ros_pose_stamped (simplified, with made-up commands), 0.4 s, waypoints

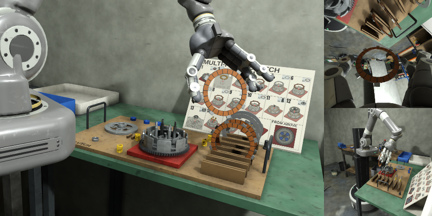R 542 -113 230, -11 -56 -82, 87 -45 19, 129, tips 0 -79 176, 30 107 170, 0 74 178, -30 110 168. Camera -69 -545 360, 66 71 -25, 74 -66 7
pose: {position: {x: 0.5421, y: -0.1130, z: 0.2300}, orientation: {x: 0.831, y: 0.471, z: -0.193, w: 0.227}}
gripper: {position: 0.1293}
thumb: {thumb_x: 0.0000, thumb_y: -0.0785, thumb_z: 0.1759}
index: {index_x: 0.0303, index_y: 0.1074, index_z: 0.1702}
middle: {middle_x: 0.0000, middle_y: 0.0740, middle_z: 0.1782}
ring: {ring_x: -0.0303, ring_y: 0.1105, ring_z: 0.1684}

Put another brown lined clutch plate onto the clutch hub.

pose: {position: {x: 0.5324, y: -0.0848, z: 0.2519}, orientation: {x: 0.603, y: 0.722, z: -0.272, w: 0.204}}
gripper: {position: 0.1142}
thumb: {thumb_x: 0.0000, thumb_y: -0.0747, thumb_z: 0.1764}
index: {index_x: 0.0303, index_y: 0.1072, index_z: 0.1703}
middle: {middle_x: 0.0000, middle_y: 0.0680, middle_z: 0.1791}
ring: {ring_x: -0.0303, ring_y: 0.1110, ring_z: 0.1678}
